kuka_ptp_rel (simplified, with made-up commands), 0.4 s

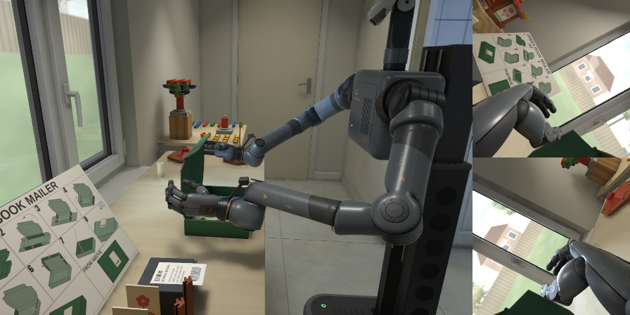R joints 23 61 -50 103 116 44 45, 661 -250 902, 72 66 22, 68 -73 -4, 28, tips 17 24 124, 25 69 125, 6 69 124, -15 69 121. L joints 14 43 -32 101 110 29 30, 671 186 903, 67 -70 22, -72 -69 1, 28, tips 17 -25 124, 26 -69 124, 6 -69 125, -15 -69 121. Torso joints 597. Base. Camera 467 1025 1242, 5 -96 -29, -100 -6 1

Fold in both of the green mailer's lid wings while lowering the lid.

R: PTP_REL {A1 0.33, A2 -1.00, A3 -0.87, A4 0.13, A5 -3.99, A6 -2.27, A7 2.95}
L: PTP_REL {A1 1.39, A2 -1.05, A3 -1.39, A4 -0.86, A5 -2.97, A6 -2.99, A7 2.95}
L: GRIP(27.8)
